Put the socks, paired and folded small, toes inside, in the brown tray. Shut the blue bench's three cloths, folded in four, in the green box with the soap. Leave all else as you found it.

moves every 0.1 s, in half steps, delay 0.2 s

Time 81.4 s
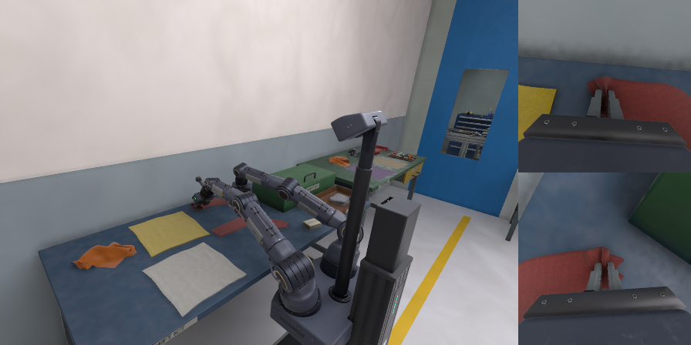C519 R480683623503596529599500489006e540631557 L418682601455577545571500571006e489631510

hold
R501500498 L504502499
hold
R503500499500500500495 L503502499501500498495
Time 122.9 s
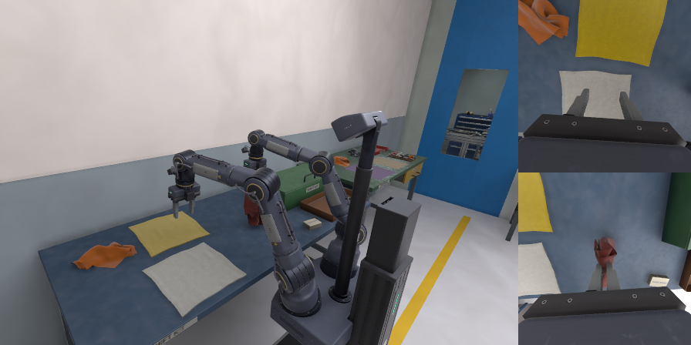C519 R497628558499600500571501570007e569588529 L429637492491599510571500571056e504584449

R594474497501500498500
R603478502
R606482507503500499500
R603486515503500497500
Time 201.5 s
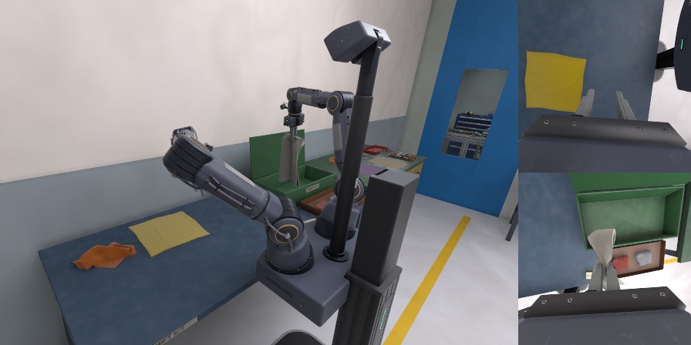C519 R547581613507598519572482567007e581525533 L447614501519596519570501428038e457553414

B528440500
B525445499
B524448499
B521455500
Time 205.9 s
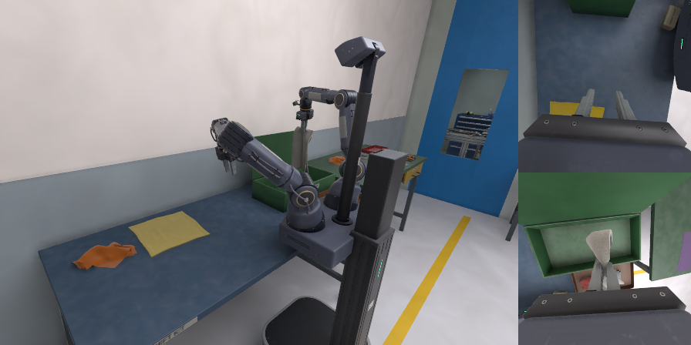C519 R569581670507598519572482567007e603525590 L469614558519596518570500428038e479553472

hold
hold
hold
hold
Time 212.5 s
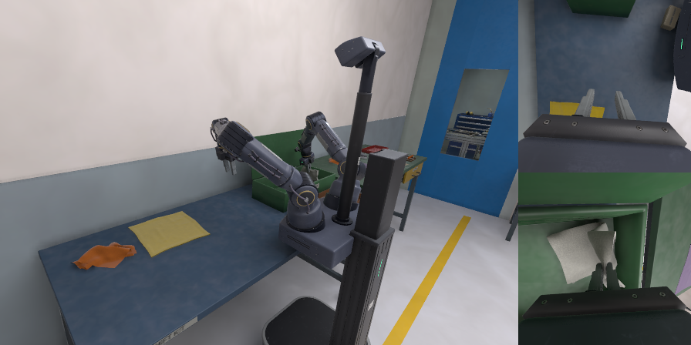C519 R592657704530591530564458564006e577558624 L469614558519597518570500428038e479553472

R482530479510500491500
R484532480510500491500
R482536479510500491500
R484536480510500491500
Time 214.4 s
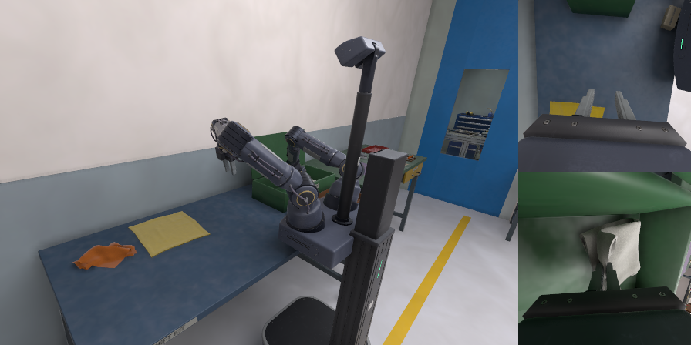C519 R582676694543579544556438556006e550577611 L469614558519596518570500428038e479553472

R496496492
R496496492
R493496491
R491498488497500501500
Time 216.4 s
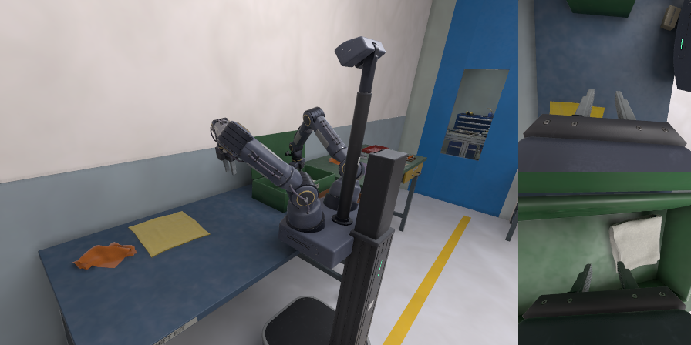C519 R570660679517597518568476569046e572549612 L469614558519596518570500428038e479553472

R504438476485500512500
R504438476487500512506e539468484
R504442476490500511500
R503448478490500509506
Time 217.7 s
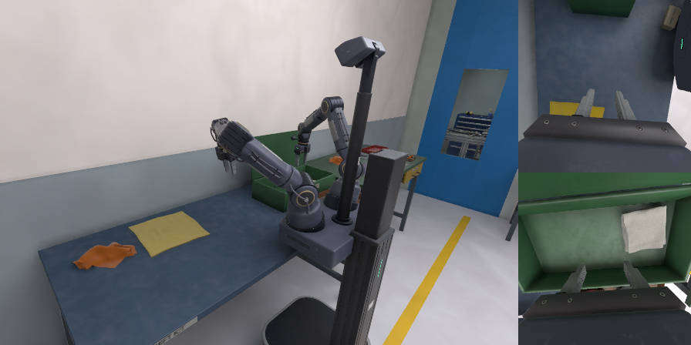C519 R570634670500600500570500571070e591535606 L469614558519596518570500428038e479553472

hold
R503500499
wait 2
R491492488500510500496 L501500503499500502500
R481484476500520500492 L502500507
R471478467500526500500 L501502509497500503500
R467476461500532500488 L501502509497500503500
R463476460500534500500 L500502511497500503500
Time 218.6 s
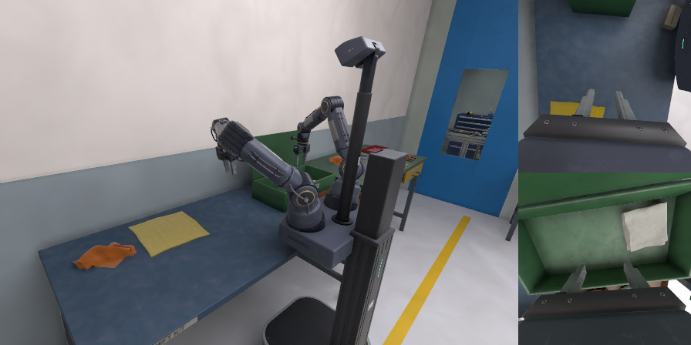C519 R568633668500600500575500566070e590534604 L469615559518597518570501428038e479553473

R460476456499538502496 L502502513496500505500
R460478456499538502500 L502502513496498505500
R460478456500538500496 L501502515496498505500
R460482456500538500500 L501502515496500505500
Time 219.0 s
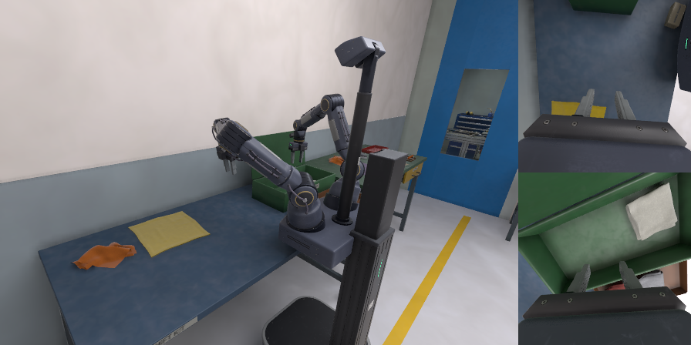C519 R562629661500600500587500550054e588531597 L469615561516597516570500428038e478553476

R463486460500536500500e474498465 L502502518494500504500
R466490463500536500500 L502504518494500506500
R465492462500536500496 L502504518494500506500
R465494462500538500500 L501504515496500505500
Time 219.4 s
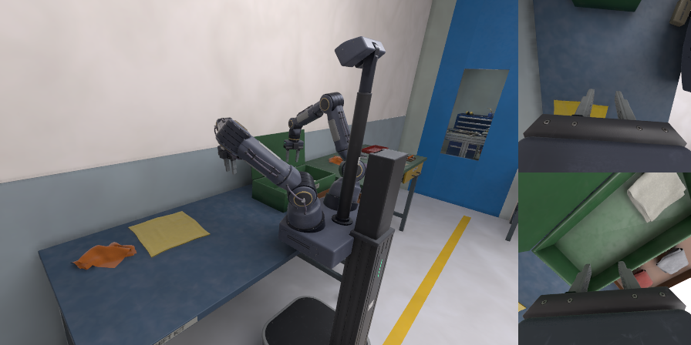C519 R552625651500600500598500521050e585529589 L469616565512598512570500429038e477553481

R464494464500538500500 L500502517496498505500
R462496463499540502500 L500502517496498505500
R461496465499540502497 L502502518495500507500
R461496465498540499500 L503504516494500506500
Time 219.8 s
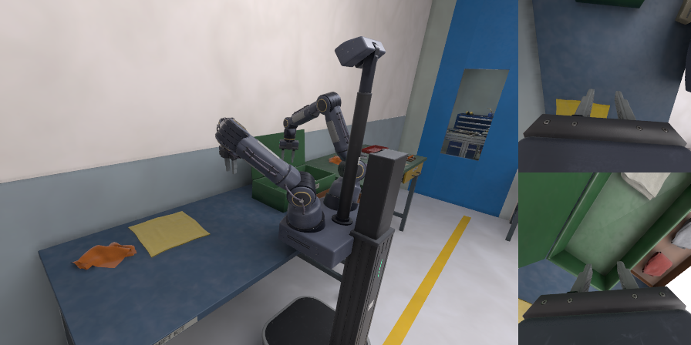C519 R545624644500600501600500497046e580530582 L469617568509599509570500429038e476553486

R461494465500538500500 L503504516494500504500
R461494465500538500500 L501502515496500505500
R464496468499536502496 L502502513496500505500
R468498472499536502500 L502502513
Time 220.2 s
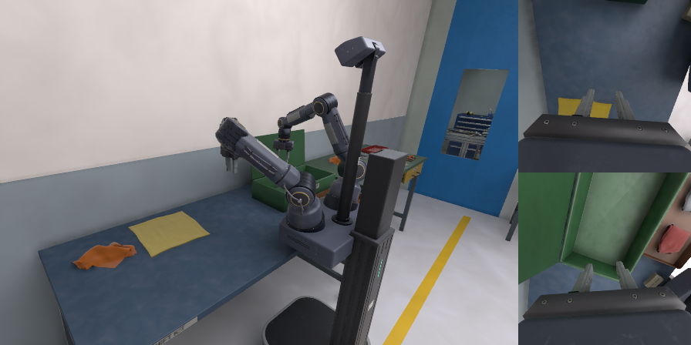C519 R535623636500600500594500465043e574531576 L468618572505600504571500429038e475554492

R469498474500534500500e471516473 L502502513497500503500
R472496477500528500500e473516476 L500502511497498503500
R475496481500524500497 L503500510497498503497
R484498484500520500500 L504500508499500504500
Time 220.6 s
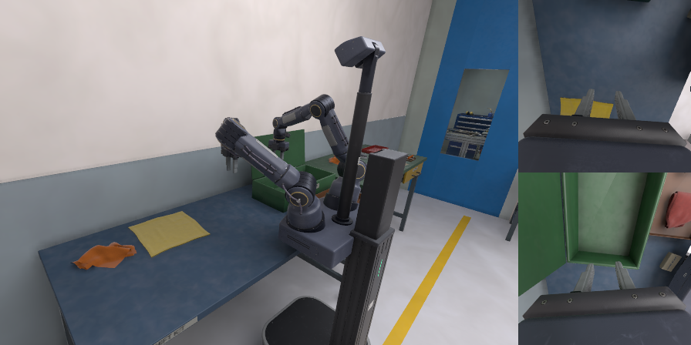C519 R528622631500600500582500442039e569533570 L468619575502600502571500429038e474555496

R488500487500516500500 L502500507
R494498494499510502500 L501500503499500502500
R499498497
hold
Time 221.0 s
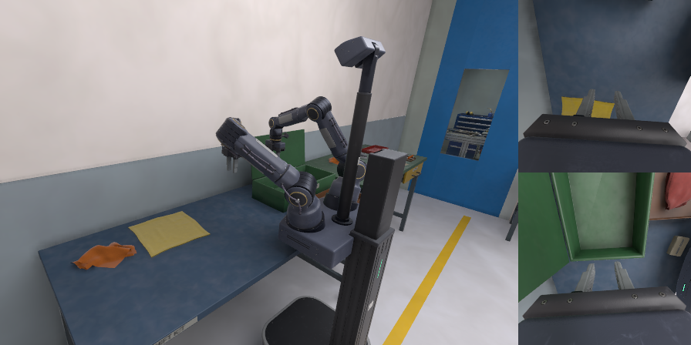C519 R523622627500600500572500431036e566535567 L468620577500600501571500429035e474555499

hold
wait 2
B500502500
B499508500
B499516500
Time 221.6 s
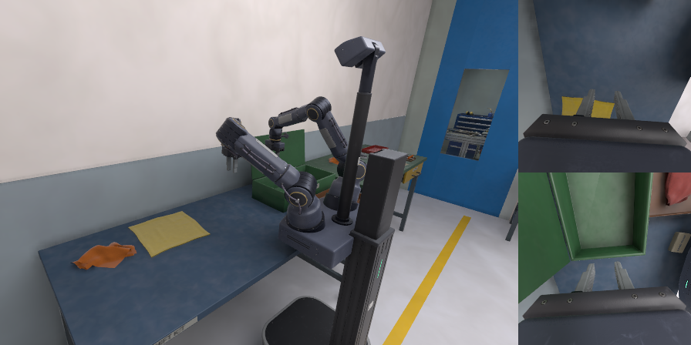C519 R523622627500600500571500429036e566536567 L468620577500600500571500430035e474555499

B498525500
B497534501
B496542501
B496550500
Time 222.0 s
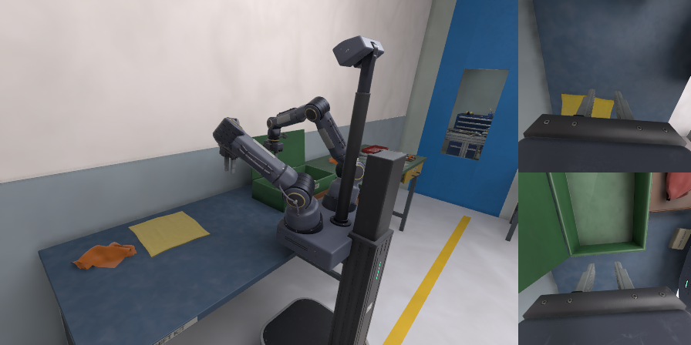C519 R519622623500600500571500430036e562535562 L465619573500600500571500430035e471555495

B496555500
B495562501
B495565501
B494569501
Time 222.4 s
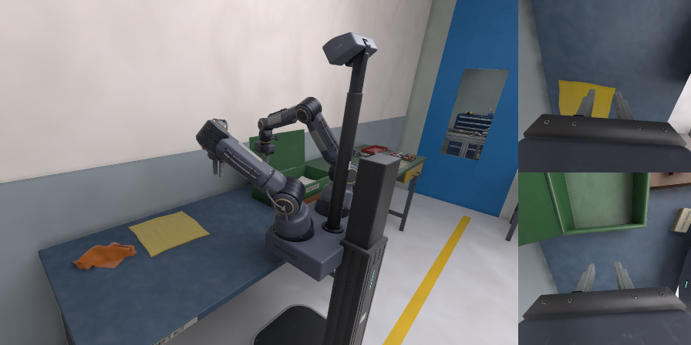C519 R506622608500600500571500430036e549535547 L452619558500600500571500430035e458555479

B494572501
B494574501
B494573501
B494572501
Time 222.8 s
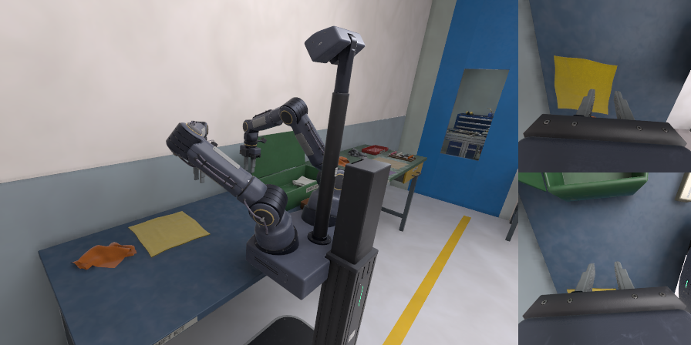C519 R487622586500600500571500430036e530535526 L433620536500600500571500430035e439555457

B494571501
B495567501
B495565500
B495559500
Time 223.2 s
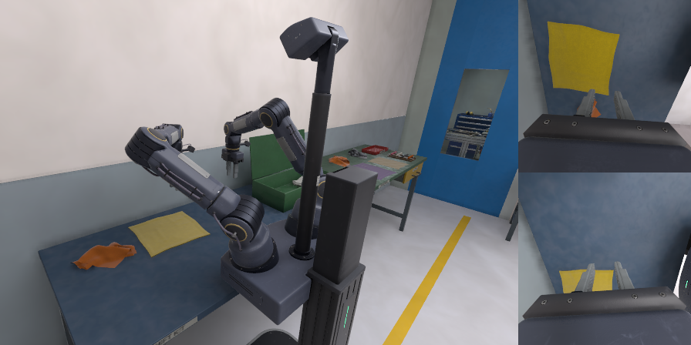C519 R467622562500600500572500430036e510536503 L413620512500600500572500430035e420555434

B495552501
B496545501
B497538501
B498531500
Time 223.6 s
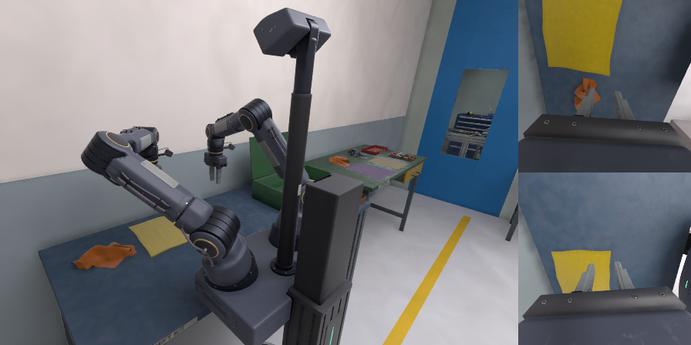C519 R452622545500600500572500430036e494535484 L398620495500600500572500430035e404555415

B499522500
B499513500
hold
hold
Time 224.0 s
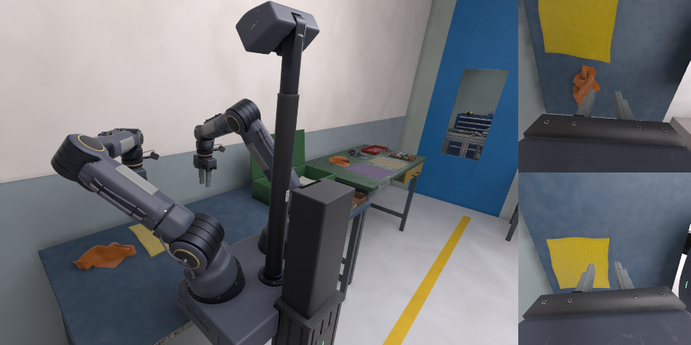C519 R442622533500600500572500430036e485536474 L387620483500600500572500430035e395555405

hold
hold
hold
hold
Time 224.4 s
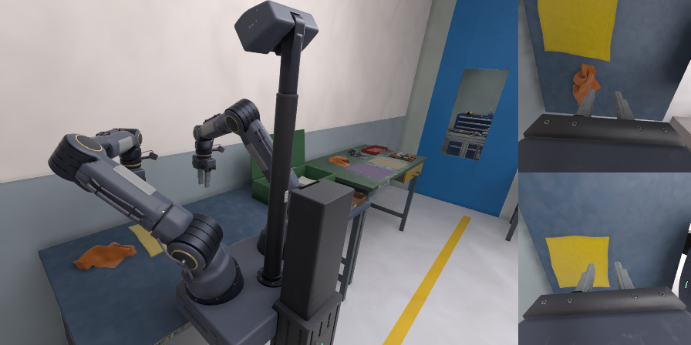C519 R442622533500600500572500430036e485535473 L387620482500600500572500430035e394555404

hold
R499524502 L506524508
R497548503 L509550516
R494568506500498500500 L512570521500498500500
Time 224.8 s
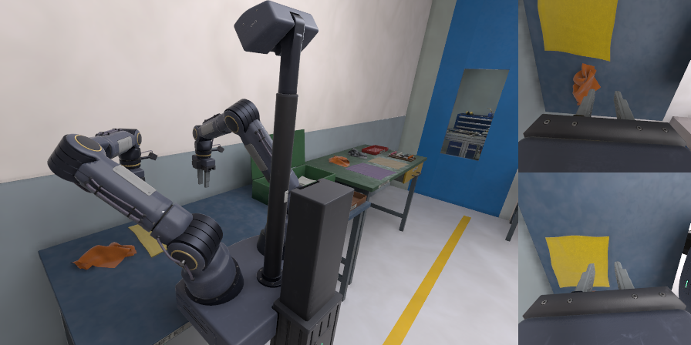C519 R441622532500600500572500430036e485536473 L387620482500600500572500430035e394555404

R492572506 L513576524
R492576504 L514580526e480542533
R492580504500498500500 L514584526500498500500e479548537
R492582506 L514586526e480548538
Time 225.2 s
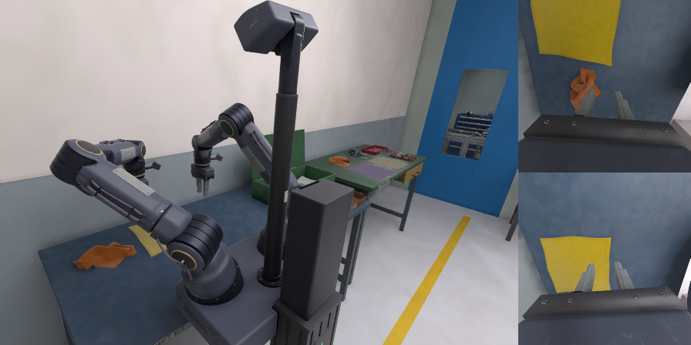C519 R440632533500600500572500431036e479540475 L388630485500600500572500431035e391560409

R492582506 L512586525e484546539
R494582506 L513586524e487548538
R494578504499498502500 L512580521502498501500e489548537
R495574502 L510576518e491546533
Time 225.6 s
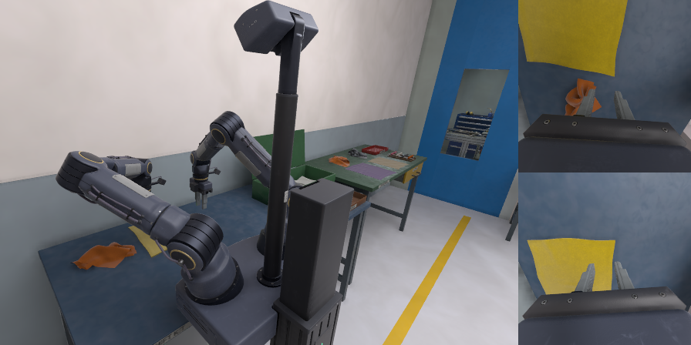C519 R437652534500600500573499432036e471548480 L391651492500600500573500432035e387569417

R495568502 L509570516e492544529
R497562501502500501500 L509564512e495540528
R499552502 L506554506499500502500e495536520
R500542500 L504542501e497528514
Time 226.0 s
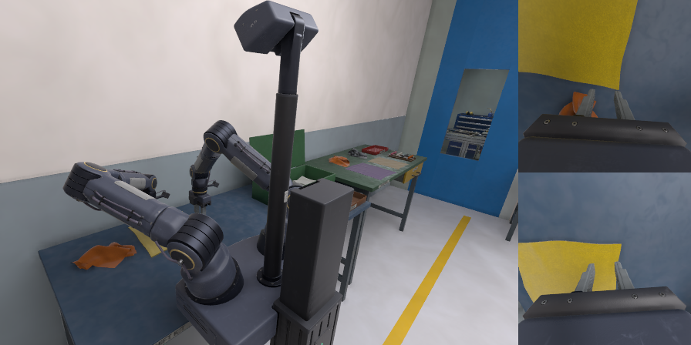C519 R436667535500600499574499432036e465556485 L393667496500600500574500432035e386579423

R502538501 L502540501
R503536499 L500534500
R501530498 L501530498
R502524501 L503524499
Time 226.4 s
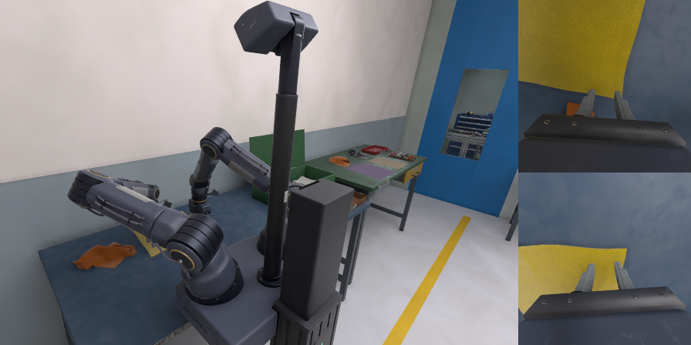C519 R436678536500600500573500432036e462563487 L394678497500600500574500432035e385585426

R503518499 L503518499
R503512499 L502512501
R503508499 L502508501
hold
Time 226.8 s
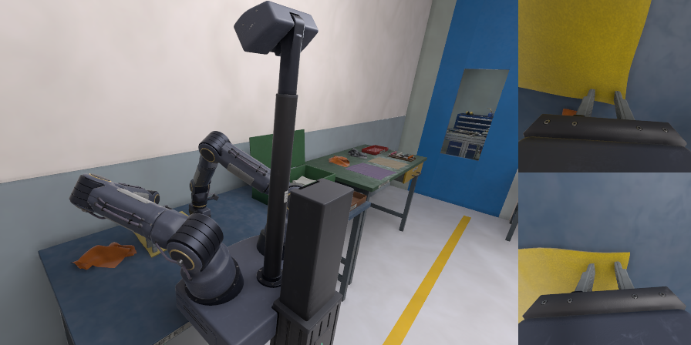C519 R436683536500600500573500432036e461566489 L393683497500600500574500432035e385588428

hold
R509504493 L509504493
R516504484 L516504484
R525504477 L525504477
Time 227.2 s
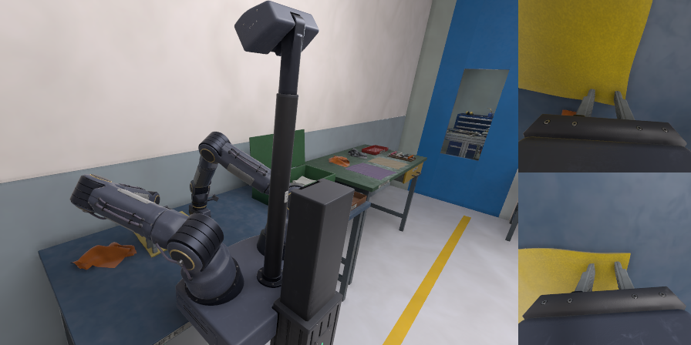C519 R435684536500600500574500432036e460566489 L393684497500600500574500432035e385588428

R531504473 L529504472
R534504470 L532504469e495496483
R535504468 L533504467
R535504468 L535504466
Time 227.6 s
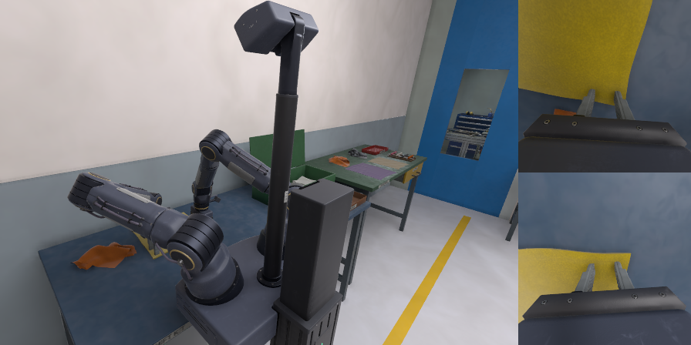C519 R439684532499600500573501432036e462564488 L397684493499600500574501432035e385586426

R535504466 L535504466
R535504466 L535504468
R535504468e505490491 L533504467
R533504471 L530504468
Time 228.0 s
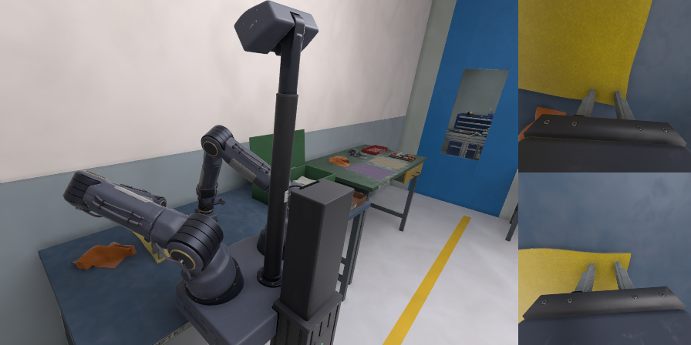C519 R445684526499600500573501432036e464560486 L403684487499600500574501432035e384583423

R531504473 L529504472
R525504477 L525504477
R519504481 L519504481
R512504489 L510504489
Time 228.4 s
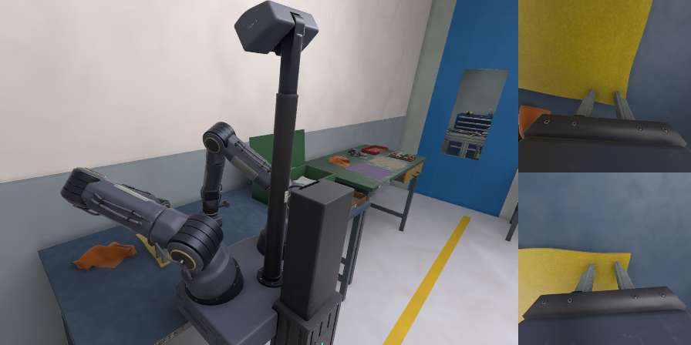C519 R451684520499600500573501432036e465556485 L409684481499600501574501432035e384581421

hold
hold
hold
R504494499 L503494499e498504495
R503482499 L503482499
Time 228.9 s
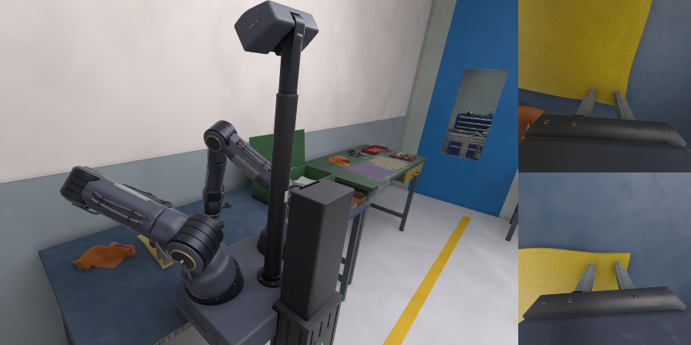C519 R453684518499600500574501432036e466555484 L411684479500600500574501432035e385580421

R499472502 L499472502
R494466506 L496466505
R488468517 L486466516
R476470527 L476470527
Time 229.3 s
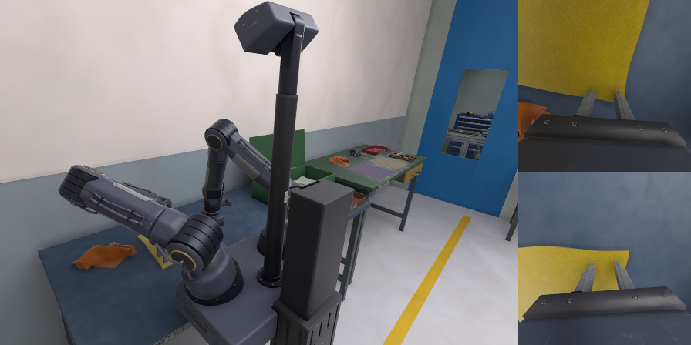C519 R453681518500600500574500432036e467553483 L411681479500600500574500432035e385579420

R463472544 L461472544
R450472557 L452472557e500514519
R443476565 L445474566e499522527
R440478570 L440478568e502526537
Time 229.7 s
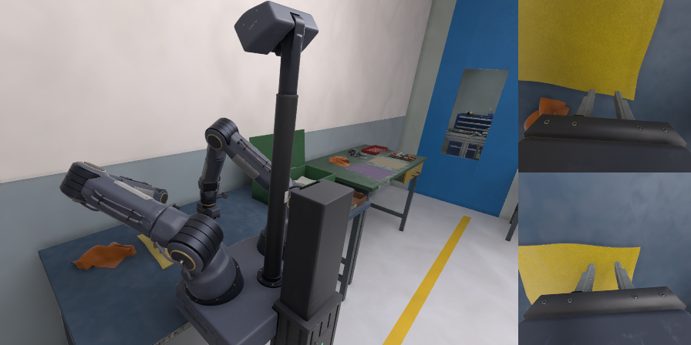C519 R448674524500600500573500432036e468553482 L405675485500600500574500432035e386576420

R445484566 L443484565
R449488561 L447488560
R456496552500500500500 L454496554500500500500
R461502546498500499500 L460502547
